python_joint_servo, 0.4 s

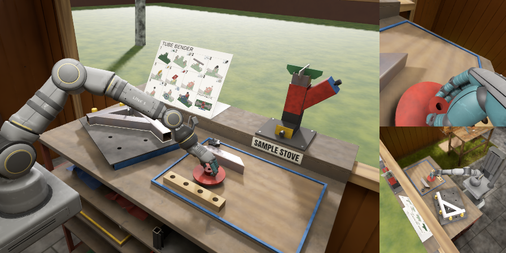R joints -1 45 -48 91 6 25 73, 490 -369 52, 34 -6 -94, -17 -99 0, 23, tips 12 21 104, 18 57 105, 4 58 105. Torso joints 458. Base. Camera -133 -716 604, 72 50 -48, 59 -81 4
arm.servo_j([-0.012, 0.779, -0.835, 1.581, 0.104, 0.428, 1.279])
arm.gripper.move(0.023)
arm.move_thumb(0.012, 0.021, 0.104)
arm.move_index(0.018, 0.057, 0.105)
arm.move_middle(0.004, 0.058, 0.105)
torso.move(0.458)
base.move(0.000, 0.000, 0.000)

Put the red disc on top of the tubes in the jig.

arm.servo_j([-0.272, 0.575, -0.971, 1.670, -0.005, 0.546, 1.296])
arm.gripper.move(0.008)
arm.move_thumb(0.015, 0.046, 0.095)
arm.move_index(0.017, 0.040, 0.099)
arm.move_middle(0.004, 0.049, 0.102)
